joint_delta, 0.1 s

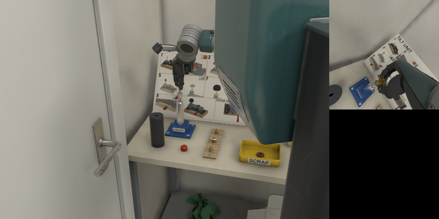R joints 63 9 -74 70 27 -71 62, 669 71 200, 4 0 -100, 100 0 4, 19, tips 15 27 125, 23 61 126, 7 61 125, -10 43 56, -22 42 51. Torso joints 843. Base. Camera -420 279 666, 88 -12 -46, -16 -99 -4

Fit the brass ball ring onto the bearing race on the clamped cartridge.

R496500499497497505501485t501511498i499492498m500497499r500500500l501499500 B500500500
